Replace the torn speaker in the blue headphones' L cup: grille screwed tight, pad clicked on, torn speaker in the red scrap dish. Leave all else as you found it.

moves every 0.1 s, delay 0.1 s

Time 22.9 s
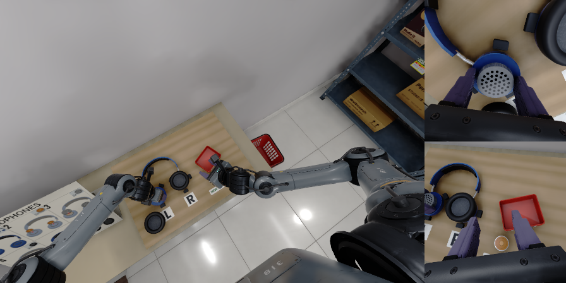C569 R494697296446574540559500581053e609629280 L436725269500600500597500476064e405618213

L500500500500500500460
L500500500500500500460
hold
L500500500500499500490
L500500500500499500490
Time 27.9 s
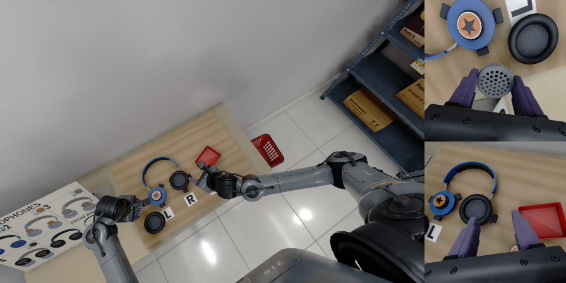C569 R479701290441573535551500586053e597636279 L417713253500600501505501400055e461651180

R454513480500490501500e462514493 L470496472
R454513480500490501500 L478497481
R455513480500491501500 L489498490
R455513480501491501500
R456513480501491501500
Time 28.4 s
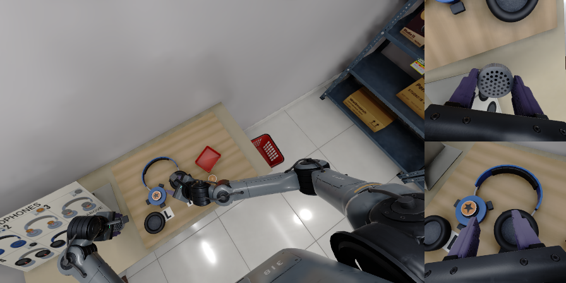C569 R453709279435572524535500594053e575643276 L403712239500600500505500400055e462651181

R458512482500491501500
R468509486499493501500
R480505491500496501500
R492503495500498500500
hold
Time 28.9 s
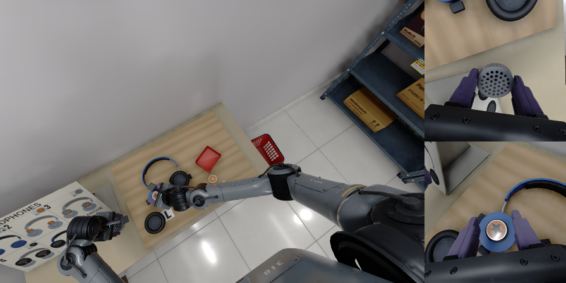C569 R433715270431570515521500598053e555643272 L403712239500600500505500400055e462651181

hold
hold
R501510500
R501519501e495503491
R501519500
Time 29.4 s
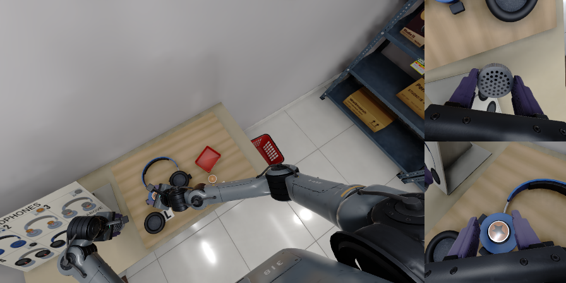C569 R433716270431571515521500598053e555643272 L403712240500600500505500400055e462651181

R501514499
R501508500
R500502500
hold
hold
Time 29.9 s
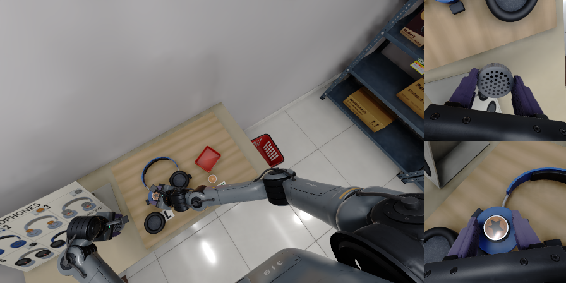C569 R434723270431571515521500598053e553644269 L403712239500600500505500400055e462651181

hold
R500500500500500500495
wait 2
R500500500500500500495
hold
R500500500500500500495
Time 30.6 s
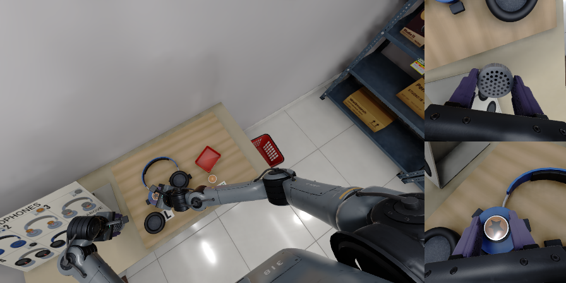C569 R434723270431571515521500598044e553644269 L403712239500600500505500400055e462651181

hold
R500500500500500500495
hold
R500500500500500500495
R500498500
R500487500
